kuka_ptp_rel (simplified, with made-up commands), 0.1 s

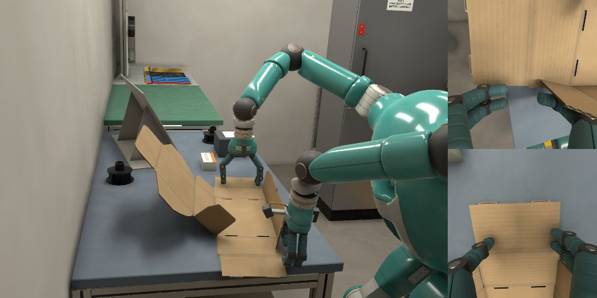R joints 138 69 -122 106 -72 60 54, 506 -222 19, -1 0 -100, -100 2 1, 93, tips 0 -55 146, 12 54 147, -12 54 147. L joints 127 87 -109 125 -84 55 -32, 449 225 16, 9 -18 -98, -4 -98 18, 42, tips 0 30 130, 12 -29 131, -12 -30 131. Torso joints 370. Base. Camera 697 1137 566, -9 -95 -31, -100 8 5

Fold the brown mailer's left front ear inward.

R: PTP_REL {A1 -0.11, A2 -0.08, A3 -0.03, A4 -0.01, A5 -0.04, A6 -0.09, A7 0.05}
R: GRIP(77.7)
L: PTP_REL {A1 -1.09, A2 -1.96, A3 0.87, A4 -3.19, A5 2.40, A6 -0.79, A7 -2.17}
L: GRIP(42.6)
